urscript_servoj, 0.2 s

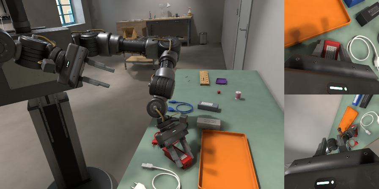R joints 80 -2 -52 100 -66 -35 -11, 527 198 1178, 41 81 -41, 18 -51 -84, 34. L joints 81 56 -105 103 -40 -41 -47, 615 402 843, 63 12 -76, 18 -98 0, 47. Torso joints 719. Camera 1034 64 1355, -82 38 -42, 45 89 -8
servoj([1.3893, -0.0304, -0.9118, 1.7437, -1.1475, -0.6037, -0.1859]) # right
rq_move(177) # right
servoj([1.4082, 0.9721, -1.8351, 1.7924, -0.7011, -0.7226, -0.8216]) # left
rq_move(146) # left
set_torso([0.719])

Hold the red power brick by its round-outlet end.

servoj([1.4056, 0.9691, -1.8370, 1.7908, -0.6966, -0.7301, -0.8248]) # left
rq_move(126) # left
